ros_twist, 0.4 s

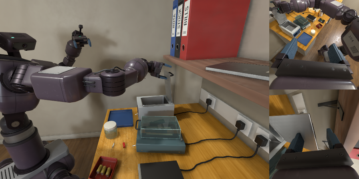R 796 -552 1114, 67 -67 -31, 21 -23 95, 70. L 554 37 1307, -27 -87 -42, -95 31 -4, 94. Camera 51 -942 1320, 68 63 -37, 66 -75 -5

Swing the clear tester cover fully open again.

right_twist: {linear: {x: 0.056, y: -0.056, z: -0.007}, angular: {x: -0.15, y: -0.17, z: 0.00}}
right_gripper: {position: 0.070}
left_twist: {linear: {x: 0.000, y: 0.000, z: 0.000}, angular: {x: 0.00, y: 0.00, z: 0.00}}
left_gripper: {position: 0.094}
